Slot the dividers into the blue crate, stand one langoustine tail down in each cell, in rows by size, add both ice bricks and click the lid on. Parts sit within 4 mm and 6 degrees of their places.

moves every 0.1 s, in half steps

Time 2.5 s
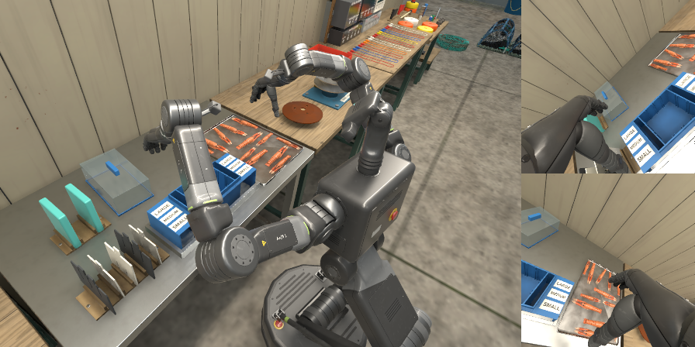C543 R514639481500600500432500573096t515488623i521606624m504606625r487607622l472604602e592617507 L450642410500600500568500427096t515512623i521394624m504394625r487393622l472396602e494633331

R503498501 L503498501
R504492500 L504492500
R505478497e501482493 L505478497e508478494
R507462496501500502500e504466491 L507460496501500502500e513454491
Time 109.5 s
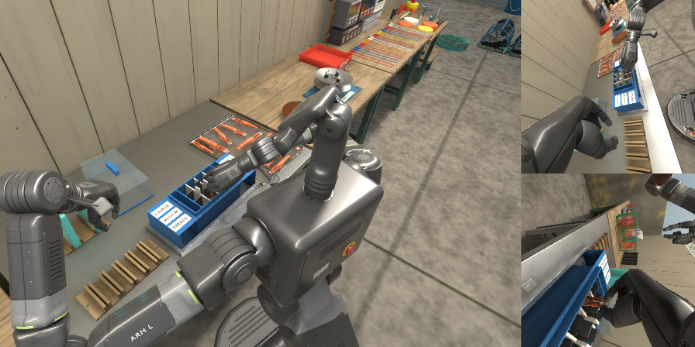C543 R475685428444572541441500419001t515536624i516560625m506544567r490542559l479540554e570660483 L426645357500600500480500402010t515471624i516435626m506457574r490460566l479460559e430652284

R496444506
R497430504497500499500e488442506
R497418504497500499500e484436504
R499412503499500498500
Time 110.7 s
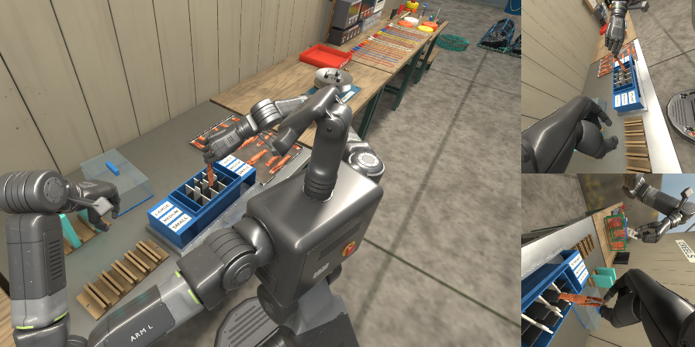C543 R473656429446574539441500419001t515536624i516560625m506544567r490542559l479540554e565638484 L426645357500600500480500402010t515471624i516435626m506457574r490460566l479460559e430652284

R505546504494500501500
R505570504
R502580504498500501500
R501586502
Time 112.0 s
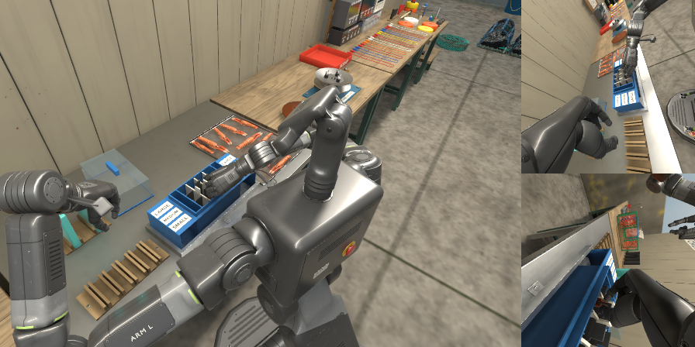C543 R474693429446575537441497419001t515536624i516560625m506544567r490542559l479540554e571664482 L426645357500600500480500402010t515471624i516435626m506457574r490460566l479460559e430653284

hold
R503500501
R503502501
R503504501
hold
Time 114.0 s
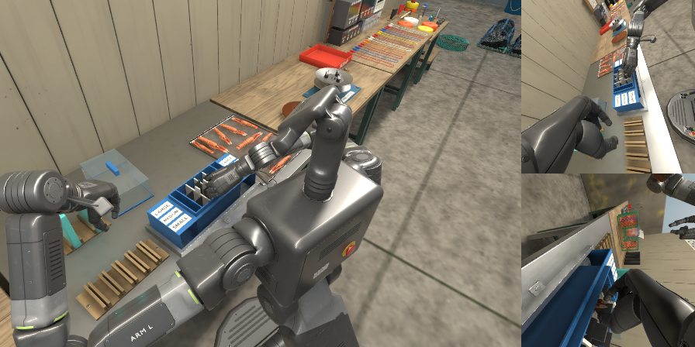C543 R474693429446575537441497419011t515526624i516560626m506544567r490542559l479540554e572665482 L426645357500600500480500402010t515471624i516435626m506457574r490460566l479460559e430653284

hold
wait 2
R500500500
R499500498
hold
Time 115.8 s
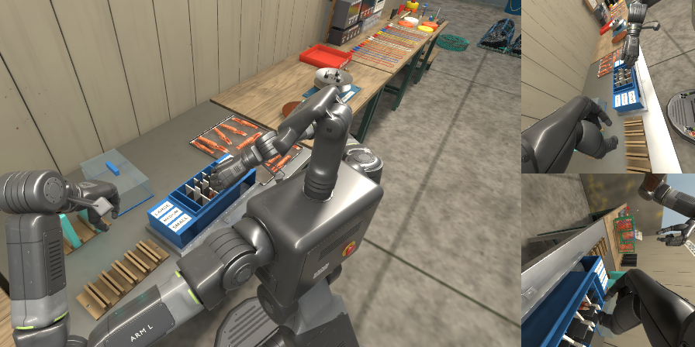C543 R479679425446575538442499419012t514525624i516560626m506544567r490542559l479540554e569656484 L426645357500600500480500402010t515471624i516435626m506457574r490460566l479460559e430652284

R515476495
hold
hold
hold
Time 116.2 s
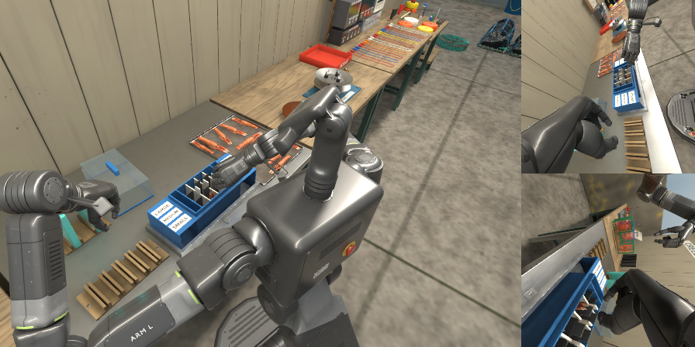C543 R480678424447576538441499419012t514525624i516560626m506544567r490542559l479540554e569653484 L426645357500600500480500402010t515471624i516435626m506457574r490460566l479460559e430653284

hold
hold
R515504524499502498500t500502500i499507500m500500503r500499502l500499502
R528510546499506498500t500498500i499510500
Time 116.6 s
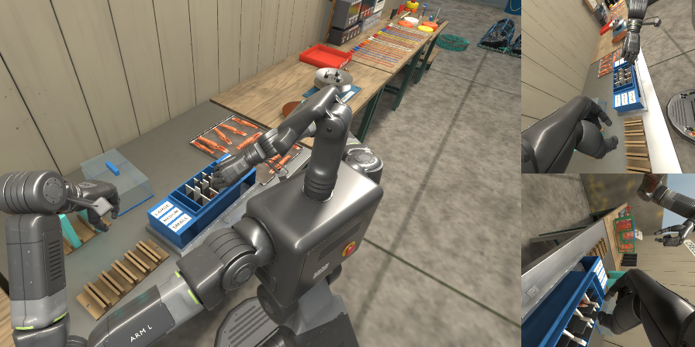C543 R482678427448576538441500420013t515526624i516563626m506544568r490541560l479540555e571653485 L426645357500600500480500402010t515471624i516435626m506457574r490460566l479460559e430652284

R543516570495516496500
R550518580493526490500m500500502r500500502l500500502
R549520583490532489500m500500502
R546520582489536488500m500500502r500500502l500500502
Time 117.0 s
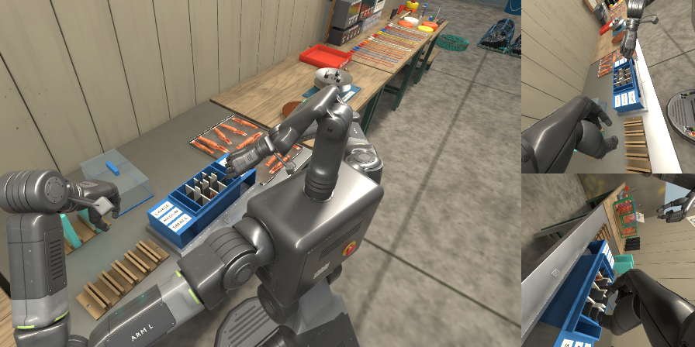C543 R492683443459581543427499432019t514523624i515570626m507544571r490541563l479539557e588654485 L426645357500600500480500402010t515471624i516435626m506457574r490460566l479460559e430652284

R545520580487536488500t501500500m500500502r500500502l500500502
R545518580486538489500m500500502r500500502
R546518582487538491500r500500502l500500502
R548518581487536491500m500500502
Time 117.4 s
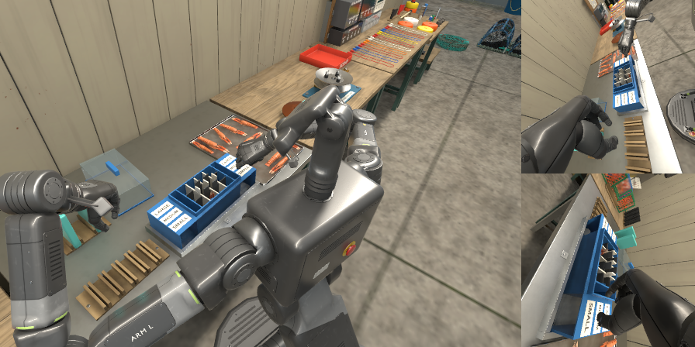C543 R502687459477587543412500453019t515523624i515570626m507544573r490541565l478539559e602653483 L426645357500600500480500402010t515471624i516435626m506457574r490460566l479460559e431653284

R547520579485536492500
R546520582483538493500
R544520583484538495500e549486482
R546520582485536497500
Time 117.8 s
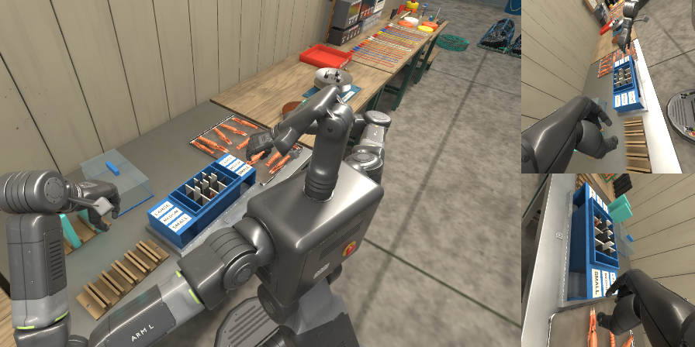C543 R511691475491593536402500478019t515523624i515570626m507544574r490541566l478539560e614651479 L426645357500600500480500402010t515471624i516435626m506457574r490460566l479460559e431653284

R547518584485536497500
R548520581483536497500
R547520584484536499500
R547520584484536499500
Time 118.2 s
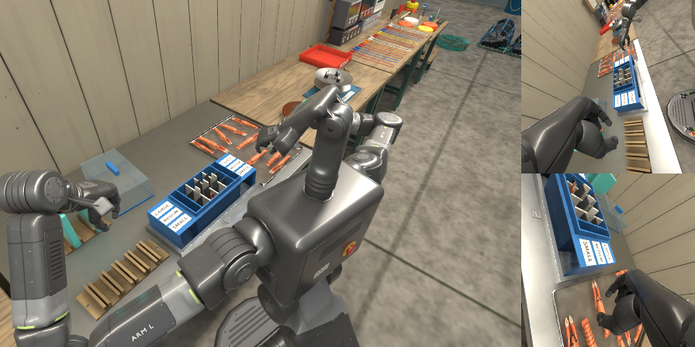C543 R520695489500596527400500500019t515523624i515570626m507544574r490541566l478539560e622650475 L426645357500600500480500402010t515471624i516435626m506457574r490460566l479460559e431653284

R547520584485536501500
R549520583483538502500
R550520585484538504500
R549520583484536504500
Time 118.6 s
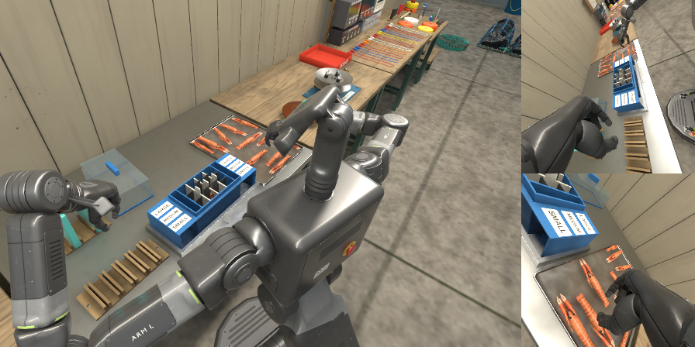C543 R532700508504599513404500529019t515523624i515570626m507544574r490541566l478539560e627649472 L426645357500600500480500402010t515471624i516435626m506457574r490460566l479460559e431653284

R550520585485536505500
R549520583486536507500
R551526582488534506500
R550534580489530505500
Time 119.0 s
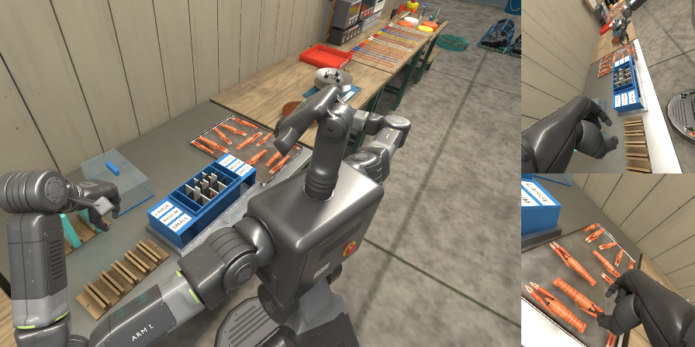C543 R542705524501600502414500552019t515523624i515570626m507544574r490541566l478539560e628650471 L426645357500600500480500402010t515471624i516435626m506457574r490460566l479460559e431653284

R537542560493518504500
R519542533496508502500e495506503
R506528512500502500500e498500501
hold
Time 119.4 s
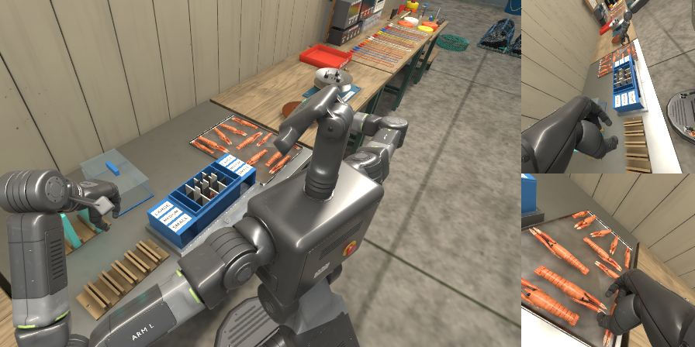C543 R546712531500600500418500557019t515523624i515570626m507544574r490541566l478539560e627651472 L426645357500600500480500402010t515471624i516435626m506457574r490460566l479460559e431653284

hold
hold
hold
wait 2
R497500499
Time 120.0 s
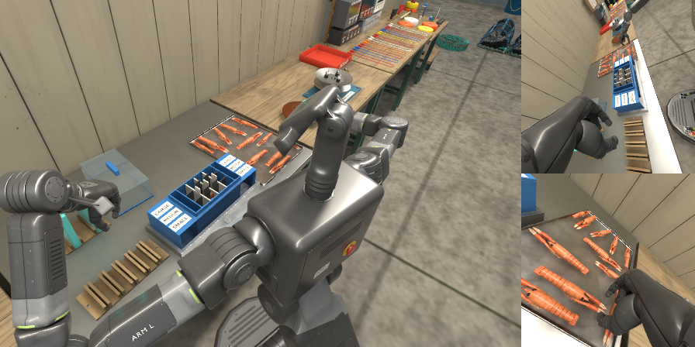C543 R546712531500600500418500557019t515523624i515570626m507544574r490541566l478539560e627651472 L426645357500600500480500402010t515471624i516435626m506457574r490460566l479460559e431653284

hold
hold
hold
R496518502
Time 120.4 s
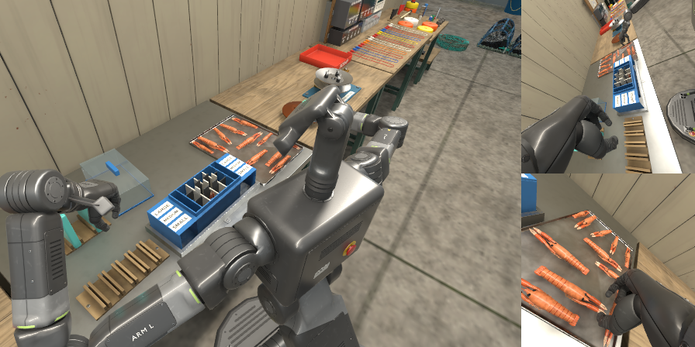C543 R545712530500600500418500557019t515523624i515570626m507544574r490541566l478539560e627651472 L426645357500600500480500402010t515471624i516435626m506457574r490460566l479460559e431653284

R492538502
R492548502
R496544500
R500526500
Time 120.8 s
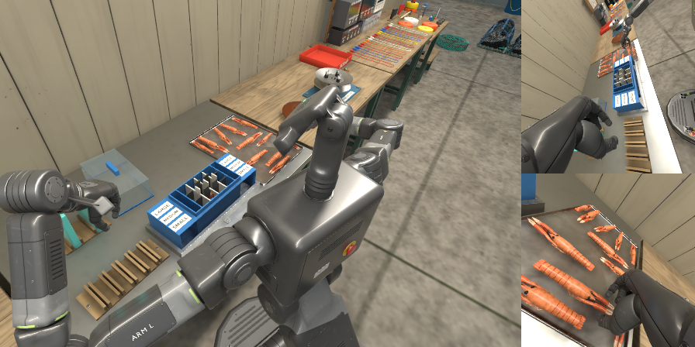C543 R544721531500600500418500557019t515523624i515570626m507544574r490541566l478539560e625654473 L426645357500600500480500402010t515471624i516435626m506457574r490460566l479460559e431653284

R502510499
hold
hold
Rt500504500i500494500
hold
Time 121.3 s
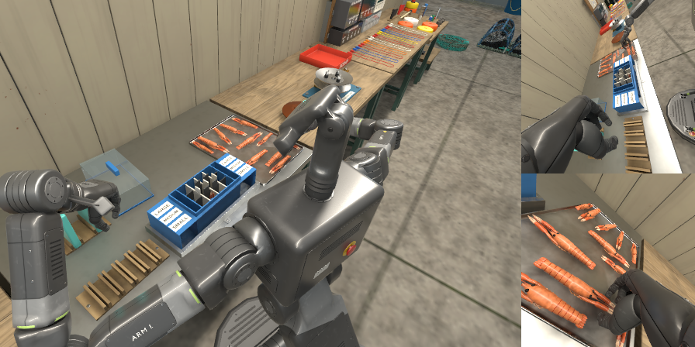C543 R544722530500600500418500557016t515525624i515568626m507544574r490541566l478539560e625654472 L426645357500600500480500402010t515471624i516435626m506457574r490460566l479460559e431653284

Rt500504500i500494499
Rt500504500i501494499
Rt500502500i501495499l501500499
Rt500506499i501493499m500500497r500500498l501500497
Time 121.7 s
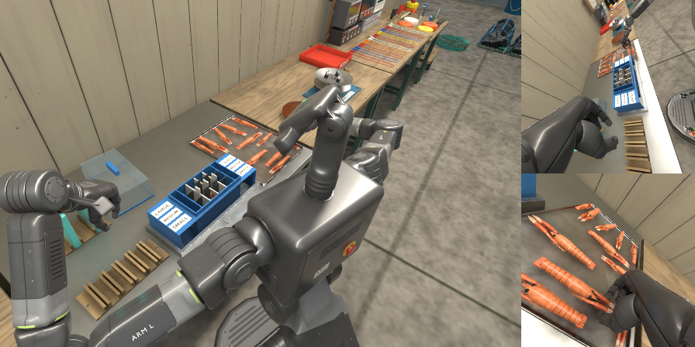C543 R544722530500600500418500557013t515526625i515565626m507544574r490541566l479539560e625654472 L426645357500600500480500402010t515471624i516435626m506457574r490460566l479460559e431653284

R496486497502500499500r500500497
R493464490505500497500t500507498i500493498m500500497
R487436484509500495500i501493498m500500497r500500497l500500497
R484412477513500491500t501507498m500500497r500500497
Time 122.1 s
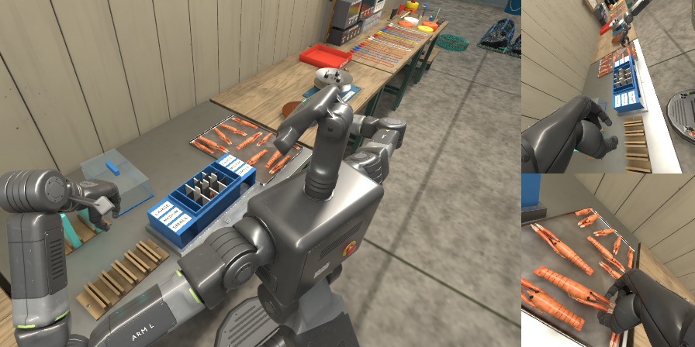C543 R543713528503600504418500557012t515527624i515563625m507544570r490541562l479539556e626652472 L426645357500600500480500402010t515471624i516435626m506457574r490460566l479460559e430653284

R479396472517500489500m500500497
R480392470518500486500m500500497r500501498l500501498
R481390472518500486500
R482388473518500486500m500500497r500501498
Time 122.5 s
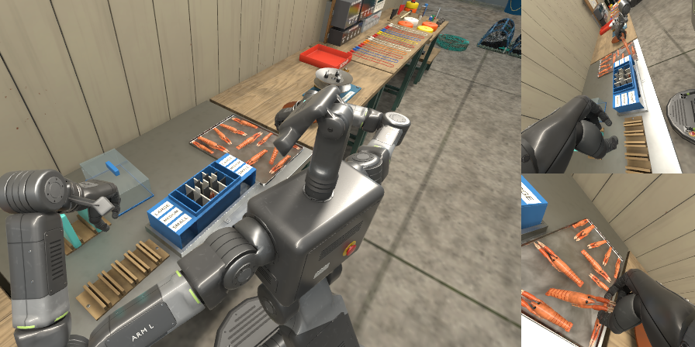C543 R539691523512598518418499557012t515527624i516564625m507544567r490541559l479540554e627648472 L426645357500600500480500402010t515471624i516435626m506457574r490460566l479460559e431653284

R485388479516498487500e482474514
R488388486513498491500
R486392485510496493500
R476400474504492495500
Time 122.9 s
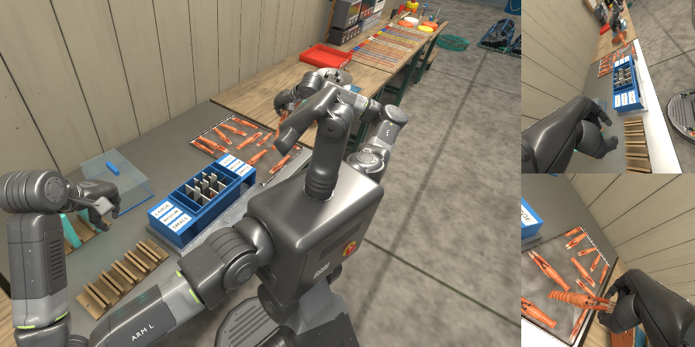C543 R537669519517595527417499555012t515527624i516564625m507544565r490542558l479540553e623643475 L426645357500600500480500402010t515471624i516435626m506457574r490460566l479460559e431653284

R459422458504488495500
R440452439508488494500
R423474425511488495500
R418484418511488495500e425488529
